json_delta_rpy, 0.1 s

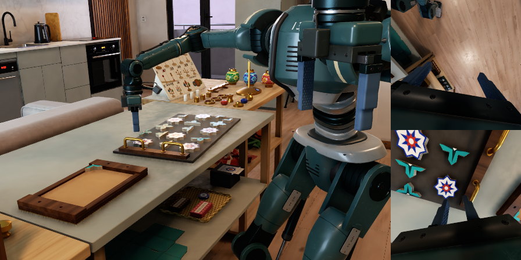R 446 -429 89, 0 -1 -100, 21 98 -1, 33. L 358 472 339, 0 0 -100, 0 100 0, 110. Base. Camera 727 906 479, -34 -89 -29, -93 36 -3

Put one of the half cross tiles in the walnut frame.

{"right": {"position": {"x": -20.5, "y": -16.5, "z": -2.0}, "rotation": {"roll": 0.3, "pitch": 0.0, "yaw": -5.4}}}
